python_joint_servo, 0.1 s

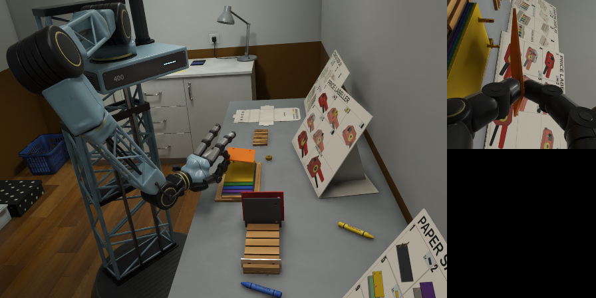R joints 45 85 20 115 -133 -58 2, 435 124 107, -5 100 -7, 2 8 100, 0, tips 0 -11 175, 30 108 170, 0 9 178, -30 95 176. Torso joints 756. Camera 1268 -627 704, -67 60 -44, 70 71 -9
arm.servo_j([0.781, 1.483, 0.355, 2.002, -2.315, -1.012, 0.027])
arm.gripper.move(0.000)
arm.move_thumb(0.000, -0.011, 0.175)
arm.move_index(0.030, 0.108, 0.170)
arm.move_middle(0.000, 0.009, 0.178)
arm.move_ring(-0.030, 0.095, 0.176)
torso.move(0.756)

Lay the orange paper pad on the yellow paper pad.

arm.servo_j([0.770, 1.501, 0.350, 1.985, -2.329, -1.002, 0.013])
arm.move_thumb(0.000, 0.011, 0.162)
arm.move_index(0.030, 0.109, 0.170)
arm.move_middle(0.000, -0.028, 0.156)
